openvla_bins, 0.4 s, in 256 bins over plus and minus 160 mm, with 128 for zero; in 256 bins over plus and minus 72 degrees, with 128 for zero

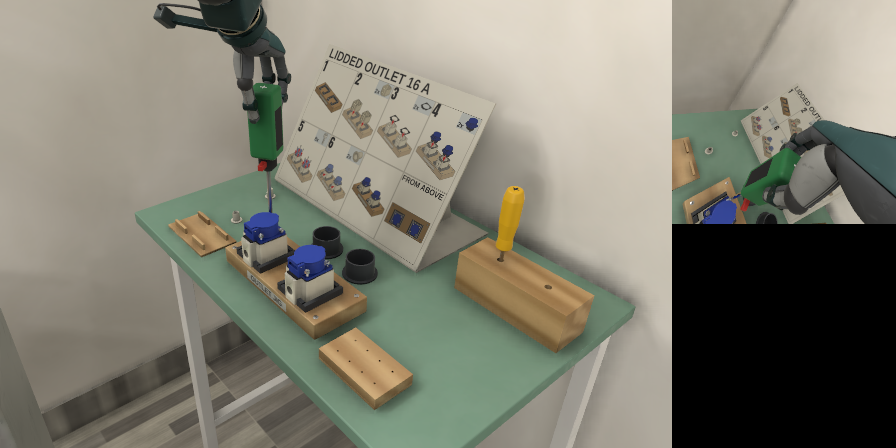R -108 -173 881, 0 85 53, 43 -48 77, 36, tips 15 21 124, 23 71 126, 6 73 125. Base. Camera 608, 1 -84 -54

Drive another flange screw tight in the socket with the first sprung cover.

126 130 128 128 128 128 56 128 128 128 128 128 128 128 128 128 128 128 128
